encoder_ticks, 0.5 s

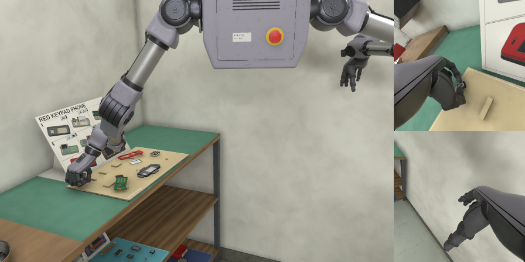R joints -13 72 124 45 -58 38, 456 -444 344, 0 0 -100, 100 0 0, 96, tips 15 -12 123, 26 105 124, 5 106 125, -16 106 122, -40 102 103. L joints -16 35 68 6 -76 128, 176 646 12, 0 0 -100, 62 -78 0, 3, tips 15 -33 108, 22 -58 110, 5 -44 70, -11 -40 63, -27 -38 56. Torso joints 675. Base. Camera -1131 97 648, 95 6 -30, 6 -100 -2
1895,2863,3457,2565,1387,2486,96,15,-12,123,26,105,124,5,106,125,-16,106,122,-40,102,103,1865,2442,2824,2119,1181,3506,3,15,-33,108,22,-58,110,5,-44,70,-11,-40,63,-27,-38,56,675,0,0,2048

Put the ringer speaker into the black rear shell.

1894,2864,3457,2565,1388,2487,96,15,-12,123,26,105,124,5,106,125,-16,106,122,-40,102,103,1743,2432,3004,2007,1270,3353,0,16,-37,106,22,-54,108,5,-44,66,-11,-41,59,-27,-39,54,675,0,0,2048
